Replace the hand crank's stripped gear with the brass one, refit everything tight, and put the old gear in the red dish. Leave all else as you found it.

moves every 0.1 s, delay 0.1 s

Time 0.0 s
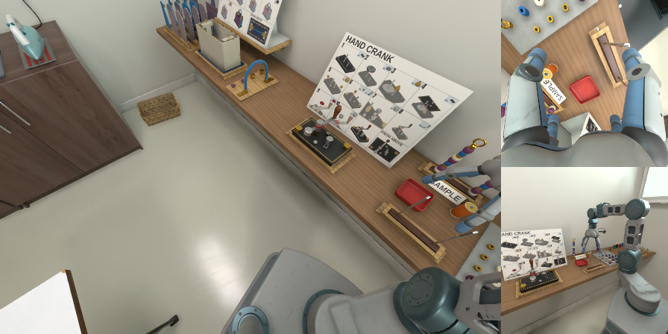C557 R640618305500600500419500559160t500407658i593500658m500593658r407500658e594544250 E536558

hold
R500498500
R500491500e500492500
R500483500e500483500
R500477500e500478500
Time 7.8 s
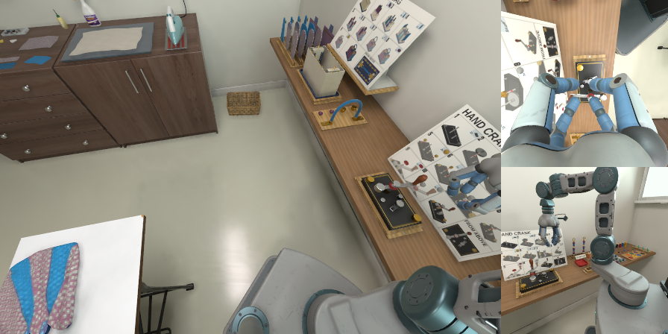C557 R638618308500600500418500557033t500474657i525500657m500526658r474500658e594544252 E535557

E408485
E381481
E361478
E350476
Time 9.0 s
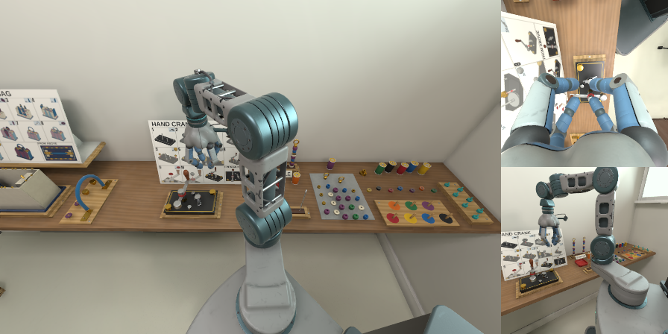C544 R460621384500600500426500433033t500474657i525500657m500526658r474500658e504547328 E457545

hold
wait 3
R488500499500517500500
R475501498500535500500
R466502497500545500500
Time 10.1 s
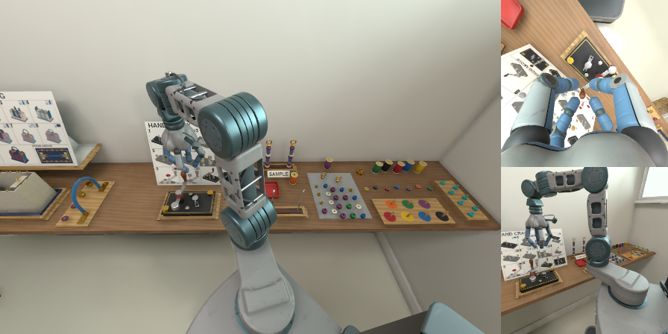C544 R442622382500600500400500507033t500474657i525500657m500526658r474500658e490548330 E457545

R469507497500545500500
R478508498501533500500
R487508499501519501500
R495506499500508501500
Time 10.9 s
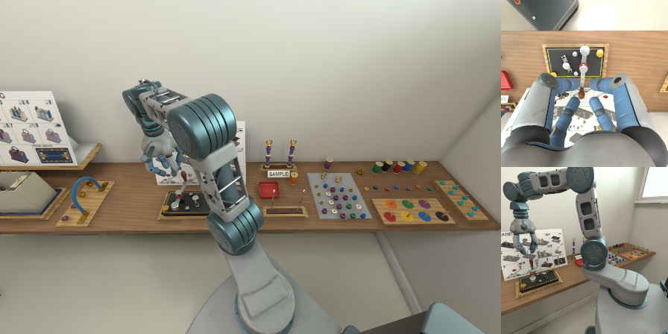C544 R427626381500600500429500571033t500474657i525500657m500526658r474500658e478549331 E457545

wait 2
R500500500500501500500
R500500501500503500500
R500500501500506500500e502501503
R500501502500509500500
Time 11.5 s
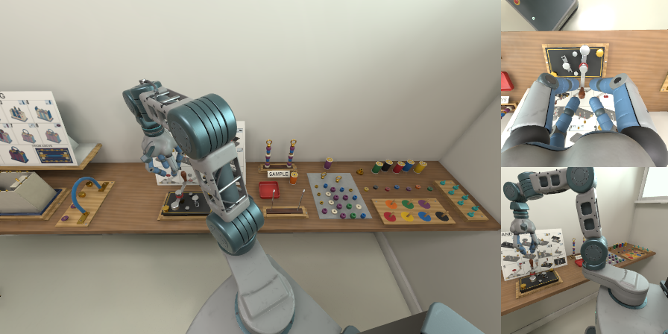C544 R427626381500600500431500572033t500474657i525500657m500526658r474500658e478549331 E457545

R500502503500513500500e502501506
R499503504500518500500e503502508
R500504505500522500500e504502509
R500504505500525500500e504503509
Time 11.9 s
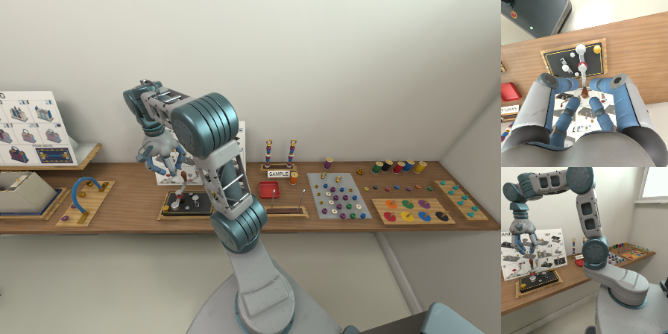C544 R427627382500600500446500584033t500474657i525500657m500526658r474500658e479550334 E457545

R500505504500527500500e504503509
R500506504500530501500e505504509
R500506504500533501500e506504510
R500506503500535500500e506505510
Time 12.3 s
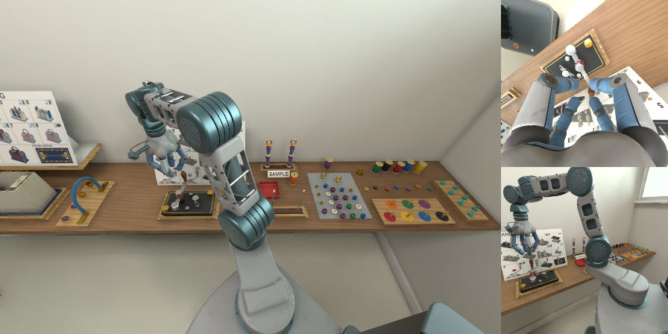C544 R427629384501600500477500597033t500474657i525500657m500526658r474500658e481551338 E457545

R501507502500537500500e506505509
R501508501500538501500e507505507
R501508499500538501500e507506506
R501509498500538500500e506507506
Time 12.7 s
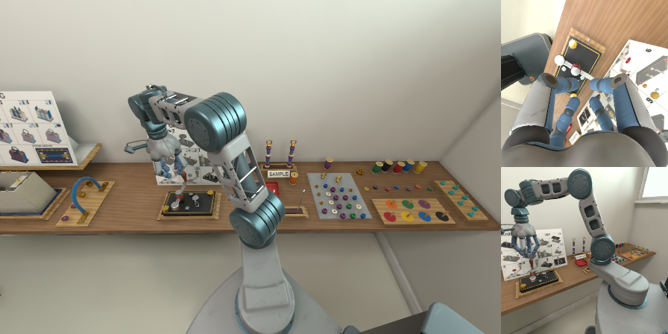C544 R427632385500600500537500593033t500474657i525500657m500526658r474500658e483553341 E457545

R501509497500538500500e506507505
R501509496500537501500e506506503
R501508495500535501500e506506502
R500508494500534500500e504507501
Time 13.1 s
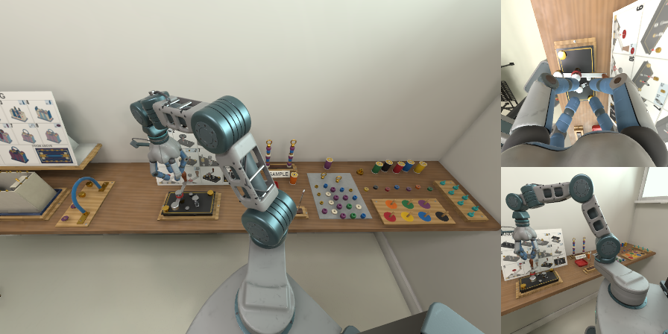C544 R428636384500600500581500559033t500474657i525500657m500526658r474500658e485556343 E457545

R501508494500532500500e504507500
R501508494500529501500e505507500
R501507493500526501500e505506499
R500506494500522500500e503504498
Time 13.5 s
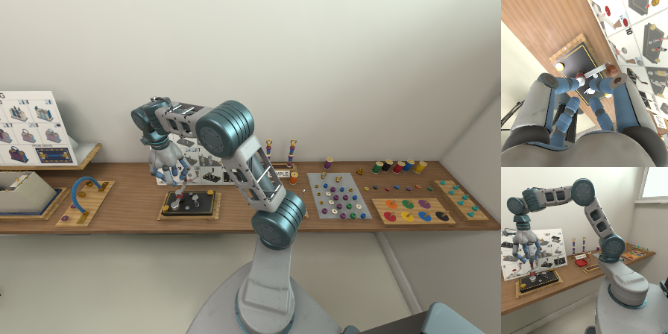C544 R428640381500600500599500516033t500474657i525500657m500526658r474500658e487559343 E457545

R500505495500518500500e501504499
R500504496500515500500e501503499
R501503496500511500500e502501498
R500502498500506500500e501501499
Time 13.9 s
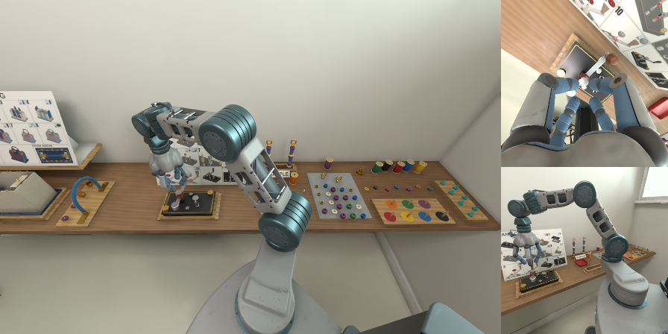C544 R428642379500600500599500487033t500474657i525500657m500526658r474500658e488561342 E457545

hold
R500500500500501500500
hold
hold
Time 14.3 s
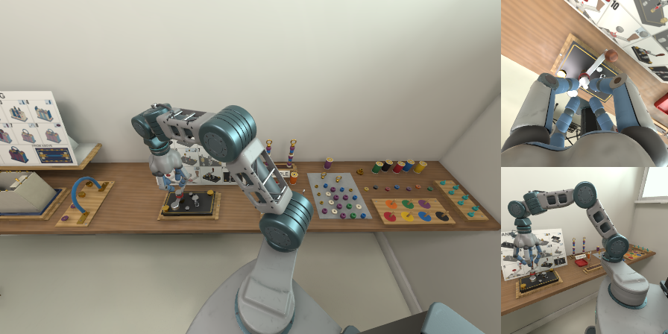C544 R428643378500600500598500481033t500474657i525500657m500526658r474500658e488561342 E457545

hold
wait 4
R500511500500502500500
R500523499500503500500
R500528500
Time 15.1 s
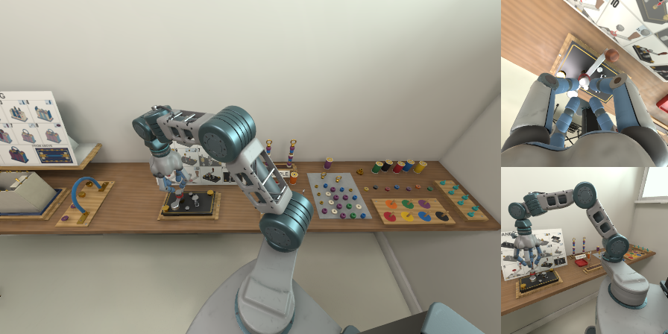C544 R428646378500600500598500479033t500474657i525500657m500526658r474500658e488561342 E457545

R501527500500501501500
R500520500500501501500
R500514500
R500507500
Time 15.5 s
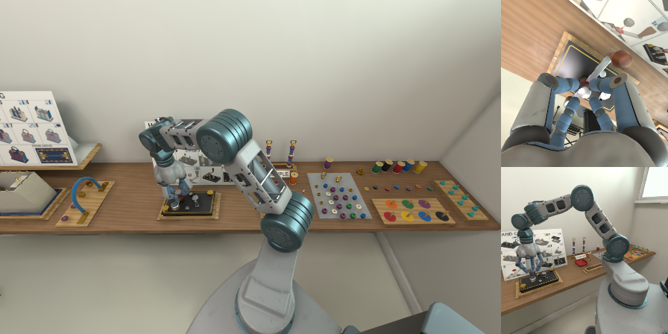C544 R428656378500600500597500477033t500474657i525500657m500526658r474500658e486564344 E457545

hold
hold
hold
Rt500504500i495500500m500495500r505500500
hold
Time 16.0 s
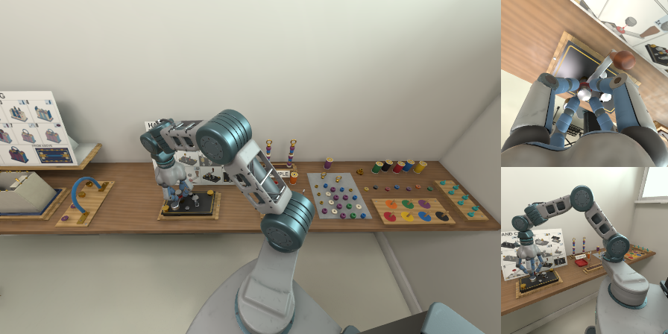C544 R428657378500600500597500477033t500474657i525500657m500526658r474500658e486564344 E457545

Rt500505500i495500500m500495500r505500500
Rt500505500i495500500m500495500r505500500
Rt500505500i497500500m500495500r505500500
Rt500501499i498500499m500498499r502500499
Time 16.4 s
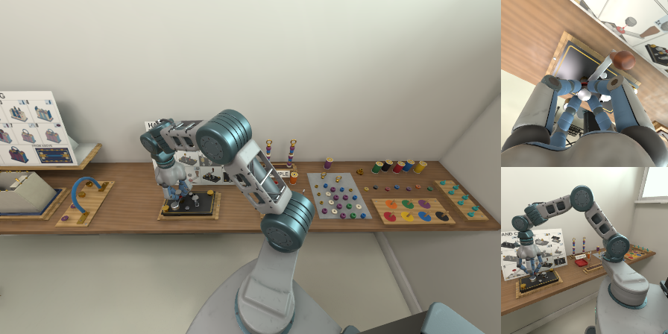C544 R428657378500600500597500477022t500479658i521500658m500521658r479500658e486564344 E457545

Rt500512494i481500490m500481490r519500490
Rt500523486i465500476m500466476r535500476
R500500500500496500500t500530480i456500465m500457465r544500465
R500499500500477500500
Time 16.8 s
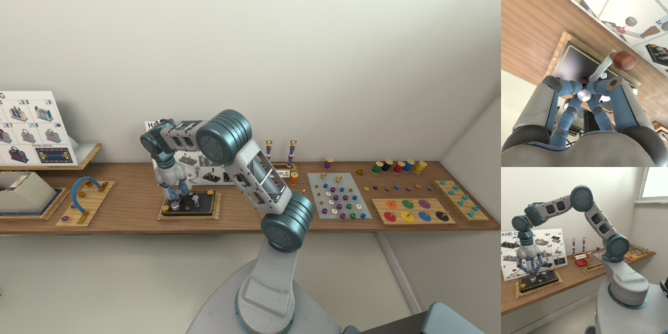C544 R428657378500600500597500477018t500481657i519500657m500518657r481500657e486564344 E457545

R500499500500457500500t500528481m500459467r542500466e501503500
R500498500500447500500
R500498500500444500500
R500498500500444500500
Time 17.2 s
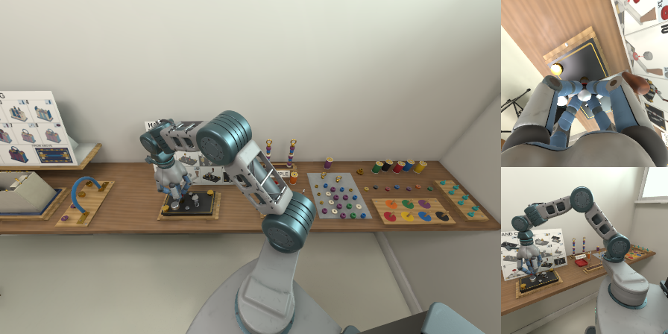C544 R428657378500600500592500539017t500482656i518500657m500518657r482500657e486565344 E457545

R500498500500444500500
R500498500500444500500e501503500
R500498500500445500500
R500498500499445501500
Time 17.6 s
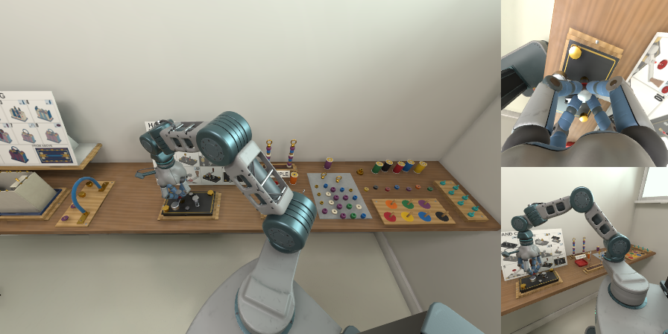C544 R428657378501600500542499591017t500482656i518500657m500518657r482500657e486566344 E457545

R500498500499444500500
R500498500500444500500
R500498500500444500500e502501499
R500498500500444500500
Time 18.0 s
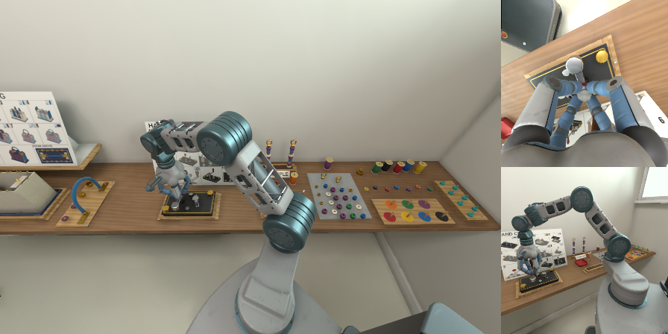C544 R428658378500600500462500593017t500482656i518500657m500518657r482500657e486566344 E457545

R500498500500445500500
R500498500500445500500
R500498500500444499500e501502499
R500498500500444499500
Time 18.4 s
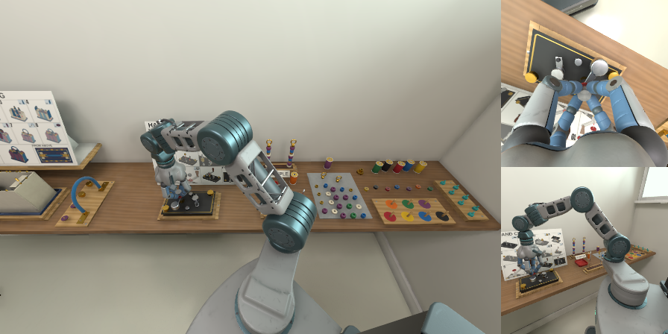C544 R428657378500600500403500525017t500482656i518500657m500518657r482500657e486565344 E457545

R500499500500445500500
R500499500500445500500
R500498500501444500500
R500498500501444500500e500501499
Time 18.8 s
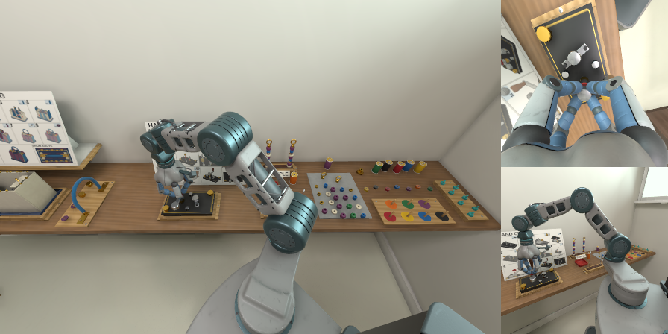C544 R428657378500600500416500446017t500482656i518500657m500518657r482500657e486566344 E457545

R500498500500445500500
R500498500500445500500
R500498500501448500500
R500498500501467500500
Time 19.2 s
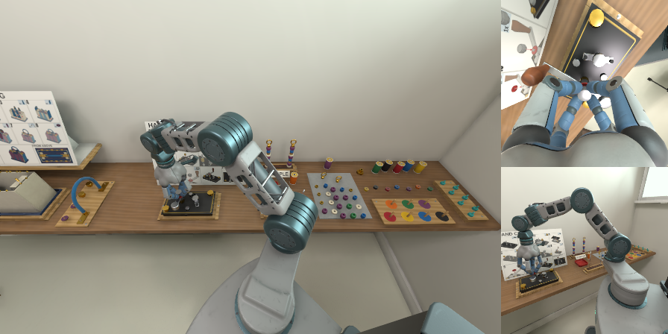C544 R428657378500600499482499402017t500482656i518500657m500518657r482500657e486566344 E457545

R500499500500488500500
R500499500500498500500
hold
hold
hold
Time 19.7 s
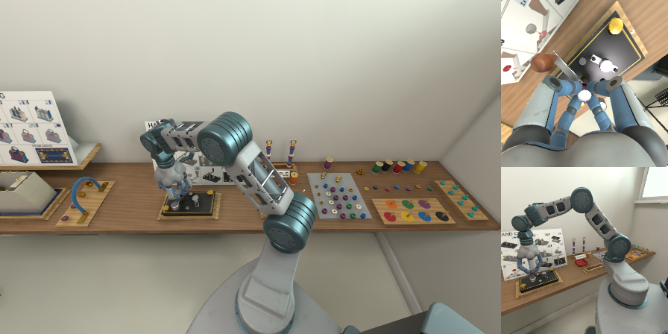C544 R428657378500600500502500400017t500482656i518500657m500518657r482500657e486566344 E457545

hold
R500498500
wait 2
Rt500515492i476500486m500476486r524500486
Rt500499500i499500500m500499500r499500500
Rt500498500i502500500m500502500r498500500
R500498500t500496500i504500500m500504500r496500500
Rt500494500i507500499m500507499r493500499
Rt500493500i508500499m500508499r493500499
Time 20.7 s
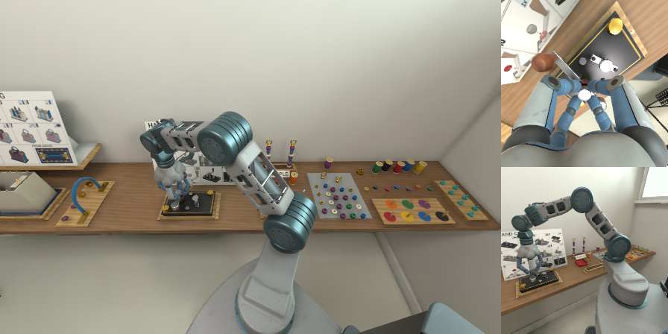C544 R428657378500600500501500400024t500478657i521500658m500521658r479500657e486566344 E457545

R501500500t500496501i505500500m500505500r495500500
hold
R500500500500512500500e501505500
R500501500500532500500
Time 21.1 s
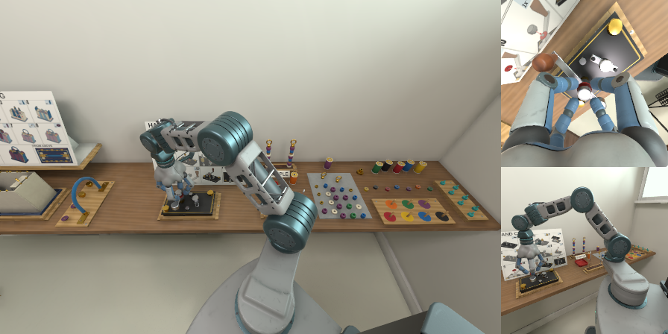C544 R428657378500600500501500400036t500472657i528500657m500528657r472500657e486566344 E457545

R501501500500547500500
R500501500500552500500
R500500500500552500500
R500500500500552500500
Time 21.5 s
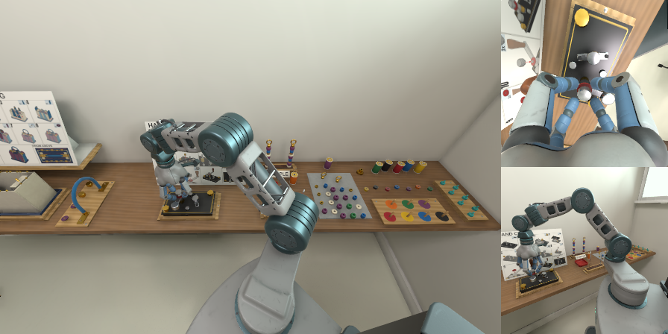C544 R428657378500600500445500417037t500472657i528500657m500528657r472500657e486566344 E457545

R500500500500553500500e500502500
R500500500500553500500
R500500500499552500500
R500500500499552500500
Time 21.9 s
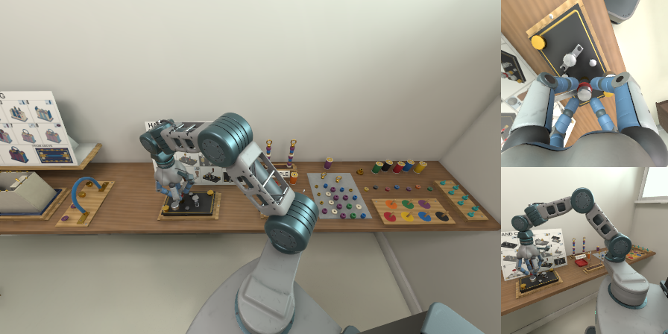C544 R428657378500600501402500480037t500472657i528500657m500528657r472500657e486566344 E457545

R500500500500552500500
R500499500500552500500e501502500
R500499500500552500500
R500500500500552500500
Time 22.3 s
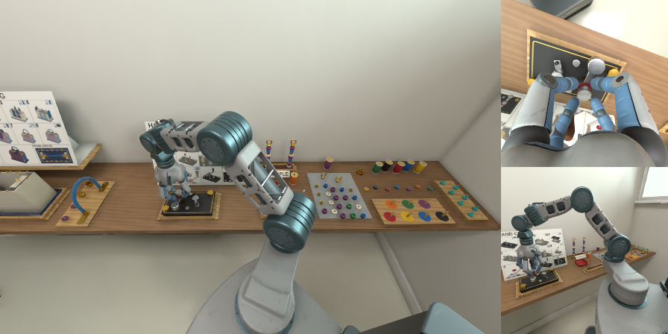C544 R428657378500600500416500554037t500472657i528500657m500528657r472500657e486566344 E457545

R500500500500552500500
R500500500500552500500
R500500501500553501500
R500500500500553501500e502501500
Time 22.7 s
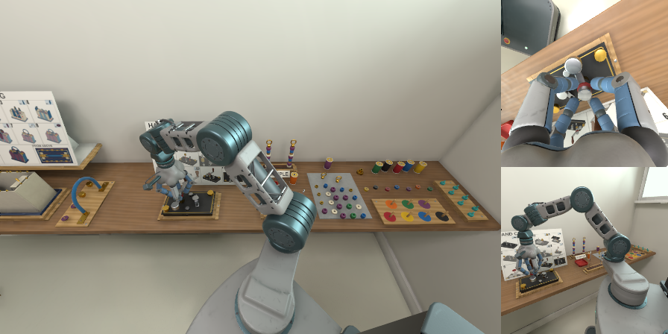C544 R428657378501600500478500598037t500472657i528500657m500528657r472500657e486565344 E457545

R500500500500552500500
R501500500500552500500
R500500500500552500500
R500500500500552500500
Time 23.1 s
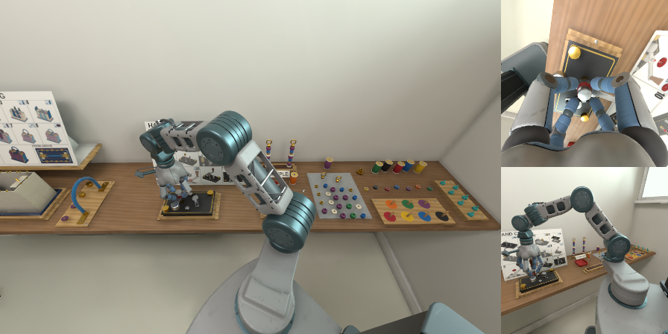C544 R428657378500600500553500585036t500472657i528500657m500528657r472500657e486565344 E457545

R500499500500552500500e500501500
R500500500500552500500
R500500500500553500500
R499500500500553500500
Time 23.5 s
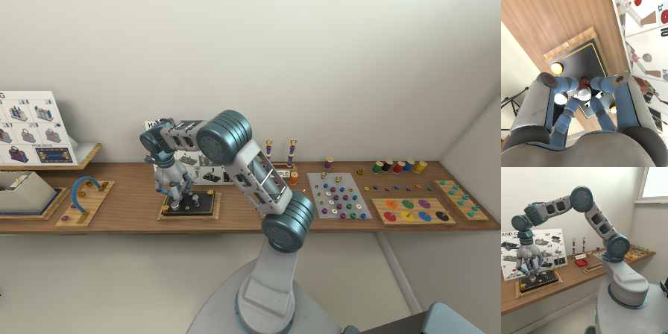C544 R428657378500600500597500523036t500472657i528500657m500528657r472500657e486565344 E457545

R500500500500540500500
R501500500500520500500e501501500
hold
hold
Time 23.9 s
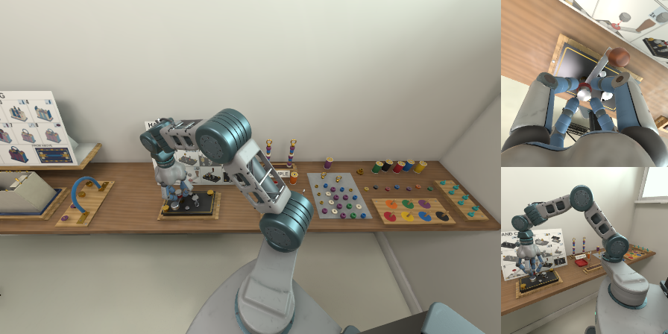C544 R428657378500600500594500467036t500472657i528500657m500528657r472500657e486564344 E457545

hold
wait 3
R500501500
hold
hold
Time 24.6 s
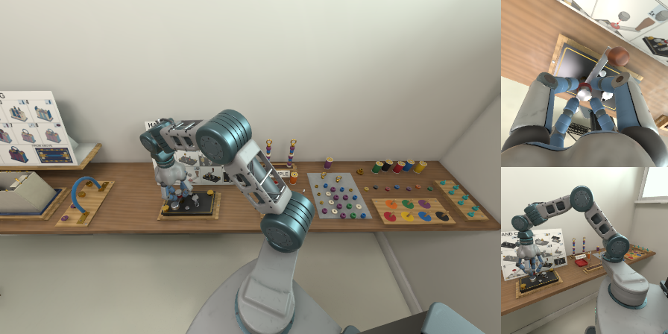C544 R428657378500600500594500467036t500472657i528500657m500528657r472500657e486565344 E457545

hold
Rt500505500i496500500m500496500r504500500
hold
Rt500505500i496500500m500496500
Rt500505500i496500500m500496500r504500500
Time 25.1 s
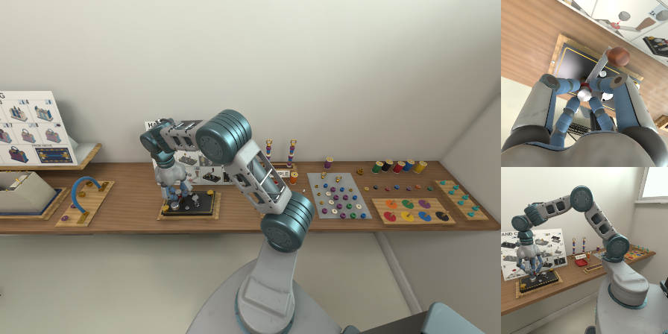C544 R428657378500600500594500467029t500477657i525500657m500525657r475500657e486565344 E457545

Rt500505500i496500500m500496500r504500500
Rt500501500i496500500m500496500r504500500
Ri496500500m500496500r504500500
Rt500499499i495500500m500501500r499500500
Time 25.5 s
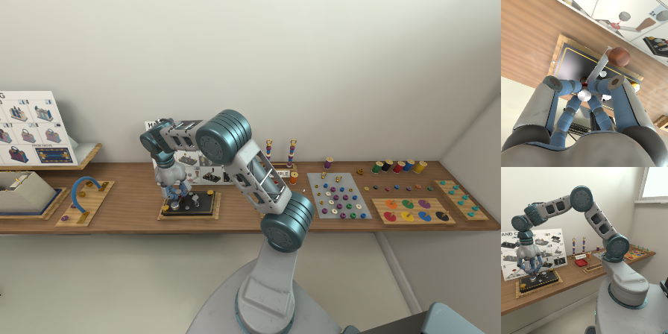C544 R428657378500600500594500467023t500479658i521500658m500521658r479500657e486565344 E457545

Rt500507497i494500497m500493497r507500497
Rt500516492i481500489m500480489r521500489
Rt500519491i476500485m500474485r526500485
hold
R501499500500488500500m500476486
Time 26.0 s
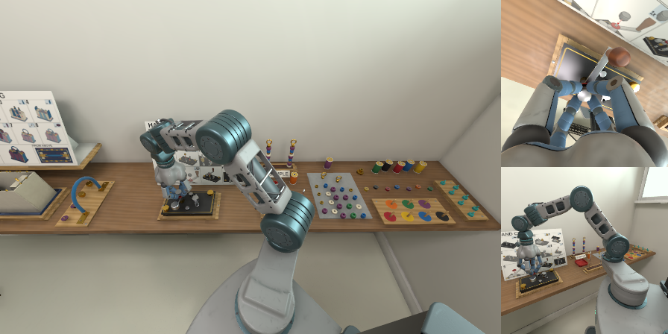C544 R428657378500600500594500467018t500481657i518500657m500519657r480500657e486565344 E457545

R501499500500468500500
R501499500500453500500t500518491i476500485m500475485r526500485
R501499500500448500500t500520489i472500482m500472482r529500482e503502499
R501499500500447500500t500522487i469500479m500469479r532500479
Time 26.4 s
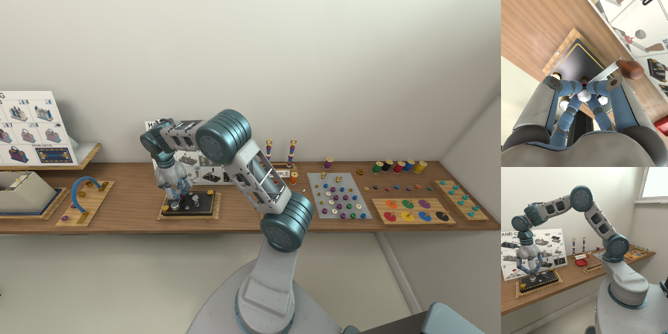C544 R428657378500600500600500507018t500482657i518500656m500519656r481500656e486564344 E457545

R501499500500447500500t500523487i468500478m500467478r533500478
R501499500500448500500
R501499500500448500500
R501499500500448500500e501502500
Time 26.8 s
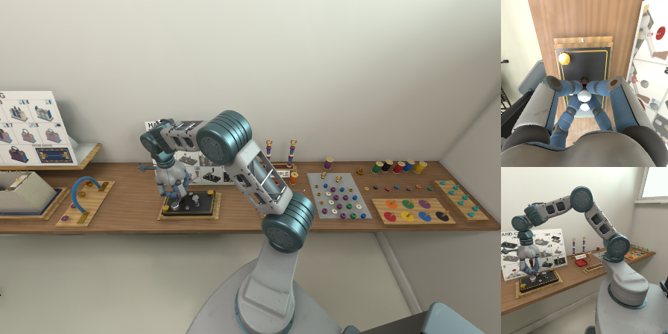C544 R428657378500600500566500575017t500482657i518500656m500519656r481500656e486565344 E457545

R501499500500448500500
R501499500500447500500
R501499500500447500500
R501499501500448500500
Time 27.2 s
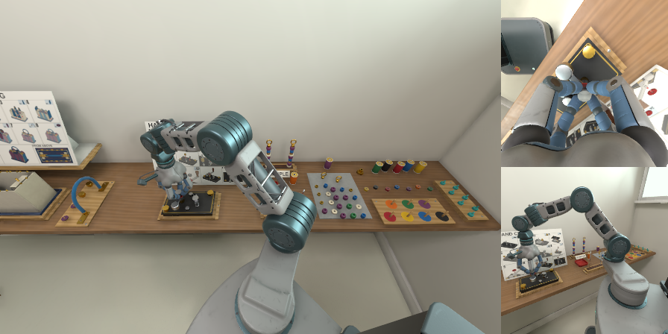C544 R428657378500600500494500600017t500482657i518500656m500519656r481500656e486565344 E457545

R501499501500448500500e502503500
R501499501500448500500
R500499501501448500500
R500499501501448500500
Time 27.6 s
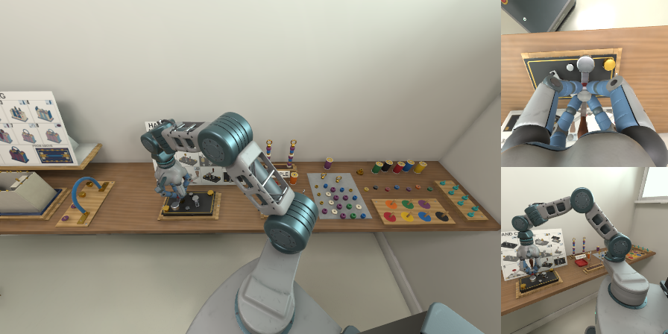C544 R428658378500600499426500567017t500482656i518500656m500519656r481500656e486566344 E457545

R500499501500448500500
R500499501500447500500e501502500
R500499500500447500500
R500499500500448500500
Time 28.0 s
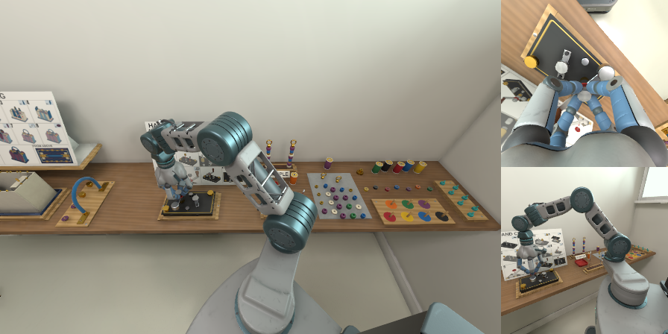C544 R428657378500600500400500495017t500482656i518500656m500519656r481500656e486566344 E457545

R500499500500448500500
R500499500501448500500
R500499500501447500500e501501498
R500499500500447500500
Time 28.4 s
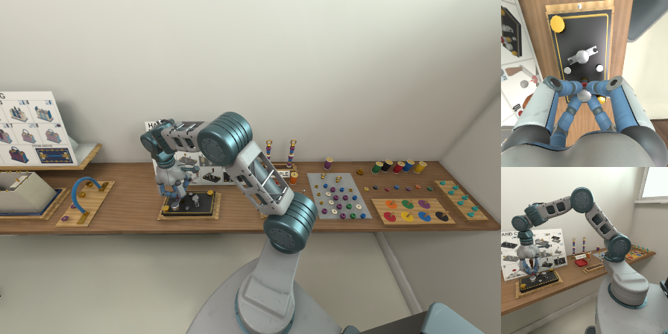C544 R428657378500600500425500434017t500482656i518500656m500519656r481500656e486566344 E457545

R500499500500448500500
R500499500500459500500
R500499500500480500500
R500499500500495500500
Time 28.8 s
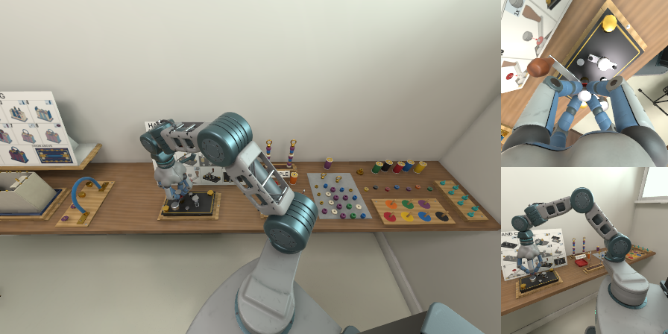C544 R428657378500600500497500400017t500482656i518500656m500519656r481500656e486566344 E457545

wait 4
R500498500
hold
hold
Rt500511494i482500490m500482490r518500490
Rt500499500i499500500m500499500r499500500
Rt500498500i502500500m500502500r498500500
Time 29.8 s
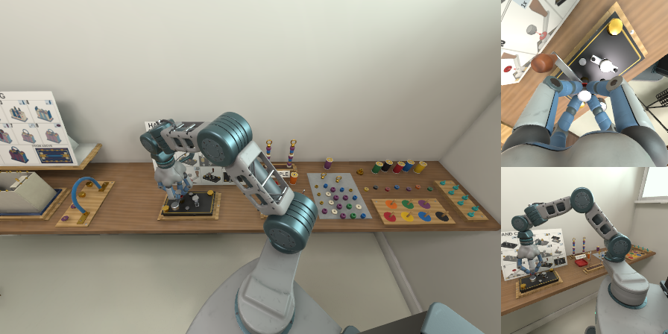C544 R428657378500600500501500400018t500482657i518500656m500519656r481500656e486566344 E457545

Rt500496500i504500500m500504500r496500500
Rt500493500i507500500m500507500r494500500
Rt500493500i507500500m500507500r493500500
Rm500504500r496500500
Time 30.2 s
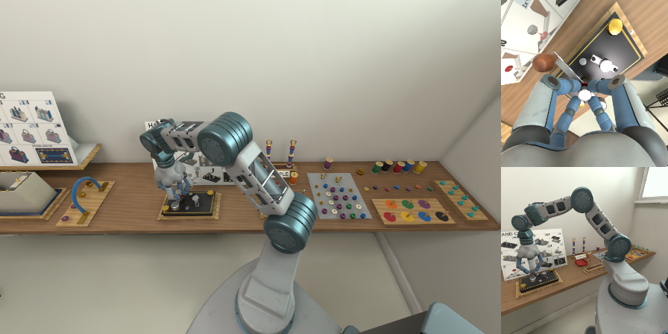C544 R428657378500600500501500400028t500476657i523500657m500524657r476500657e486566344 E457545

hold
R500500500500511500500
R500500500500532500500t500500501r500500501e501504500
R500500500500547500500
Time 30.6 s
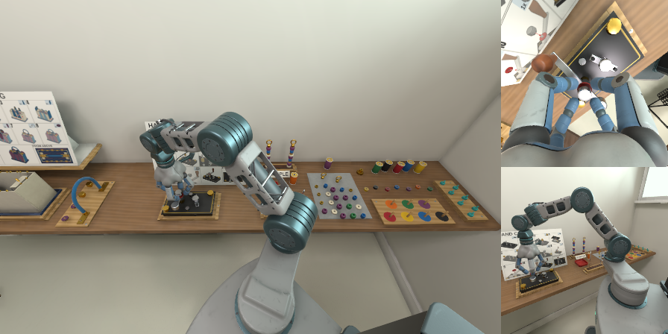C544 R428657378500600500495500400036t500472657i528500657m500528657r472500657e486566344 E457545

R501500499500552500500
R500500500500552500500
R499500500500552500500m500500501
R500500500500553500500
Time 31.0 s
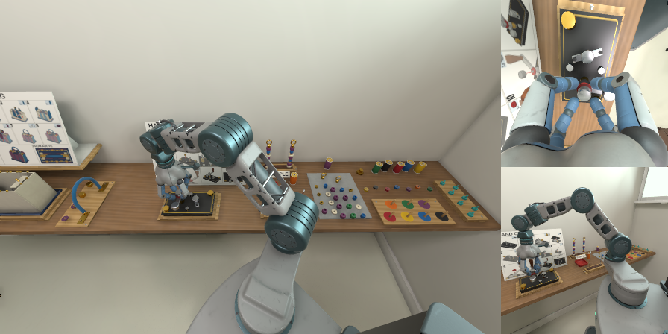C544 R428657378500600500437500422036t500472658i528500657m500528657r472500658e486566344 E457545

R500500500500553500500e502502499
R500500500500552500500
R500500500500552500500
R500500500500552500500
